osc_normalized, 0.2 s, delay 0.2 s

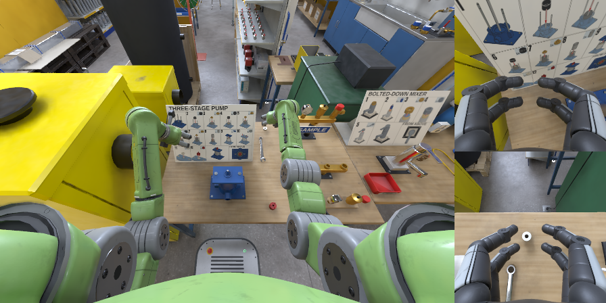R 764 -251 80, 56 1 -83, 2 -100 0, 38, tips 19 -27 146, 18 27 146, -18 27 147, -18 -27 147. L 534 209 188, 46 -12 -88, -26 -97 -1, 21, tips 18 18 130, 18 -18 131, -18 -19 131, -18 18 131. Base. Head 0 55. Camera 107 0 715, 57 0 -82, 0 -100 0

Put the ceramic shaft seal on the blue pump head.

[0.028, 0.018, -0.021, -0.005, 0.003, 0.000, 0.39, 0.000, 0.000, 0.000, 0.000, 0.000, 0.000, 0.000, 0.000, 0.000, 0.000, 0.000, 0.000, 0.000, 0.002, 0.000, 0.000, 0.000, 0.000, 0.67, 0.000, 0.000, 0.000, 0.000, 0.000, 0.000, 0.000, 0.000, 0.000, 0.000, 0.000, 0.000, 0.000, 0.000, 0.000, 0.000, 0.000]
